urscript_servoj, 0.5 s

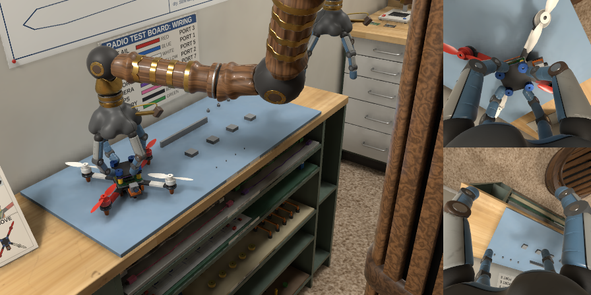R joints 70 46 -89 105 47 -101 -60, 601 -354 1061, 0 0 -100, 0 100 0, 195, tips 0 -110 179, 109 0 179, 0 109 179, -109 0 179. L joints -41 30 82 92 -29 -97 -24, 604 374 948, 0 -2 -100, -95 -32 1, 59, tips 0 37 178, 44 7 178, 10 -41 178, -36 -3 177. Torso joints 631. Base. Camera -449 736 1598, 73 -47 -49, -55 -83 -3
servoj([1.2285, 0.7967, -1.5569, 1.8283, 0.8139, -1.7591, -1.0518]) # right
rq_move(0) # right
set_thumb([0.000, -0.110, 0.179]) # right
set_index([0.109, 0.000, 0.179]) # right
set_middle([0.000, 0.109, 0.179]) # right
set_ring([-0.109, 0.000, 0.179]) # right
servoj([-0.7212, 0.5277, 1.4263, 1.6022, -0.5024, -1.6846, -0.4115]) # left
rq_move(178) # left
set_thumb([0.000, 0.037, 0.178]) # left
set_index([0.044, 0.007, 0.178]) # left
set_middle([0.010, -0.041, 0.178]) # left
set_ring([-0.036, -0.003, 0.177]) # left
set_torso([0.631])
set_base([0.000, 0.000, 0.0000])

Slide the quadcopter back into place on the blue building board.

servoj([1.2268, 0.7975, -1.5555, 1.8279, 0.8148, -1.7600, -1.0511]) # right
servoj([-0.7307, 0.5228, 1.4393, 1.5959, -0.5102, -1.6579, -0.3727]) # left
rq_move(151) # left
set_thumb([0.000, 0.050, 0.179]) # left
set_index([0.050, 0.003, 0.179]) # left
set_middle([0.002, -0.050, 0.179]) # left
set_ring([-0.051, 0.000, 0.179]) # left
set_base([0.000, 0.000, 0.0003])
